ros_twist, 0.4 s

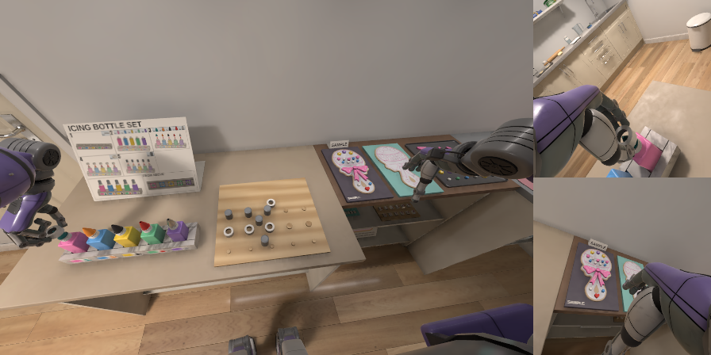R 332 -450 1062, 0 0 -100, 88 -48 0, 96, tips 15 -12 123, 21 106 124, 4 106 125, -13 107 122. L 387 537 966, -1 1 -100, 87 -50 -1, 27, tips 15 -26 125, 24 -68 125, 6 -68 125, -10 -43 56. Base. Camera 85 -12 1429, 65 -10 -75, -15 -99 0

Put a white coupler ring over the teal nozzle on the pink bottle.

right_twist: {linear: {x: 0.000, y: 0.000, z: 0.000}, angular: {x: 0.00, y: 0.00, z: 0.00}}
right_gripper: {position: 0.096}
right_thumb: {thumb_x: 0.000, thumb_y: 0.000, thumb_z: 0.000}
right_index: {index_x: 0.000, index_y: 0.000, index_z: 0.000}
right_middle: {middle_x: 0.000, middle_y: 0.000, middle_z: 0.000}
right_ring: {ring_x: 0.000, ring_y: 0.000, ring_z: 0.000}
left_twist: {linear: {x: 0.000, y: 0.000, z: -0.041}, angular: {x: -0.01, y: -0.02, z: 0.00}}
left_gripper: {position: 0.012}
left_thumb: {thumb_x: 0.000, thumb_y: 0.000, thumb_z: 0.000}
left_index: {index_x: 0.000, index_y: 0.000, index_z: 0.000}
left_middle: {middle_x: 0.000, middle_y: 0.000, middle_z: 0.000}
left_ring: {ring_x: 0.000, ring_y: 0.000, ring_z: 0.000}
cmd_vel: {linear: {x: 0.000, y: 0.000}, angular: {z: 0.000}}
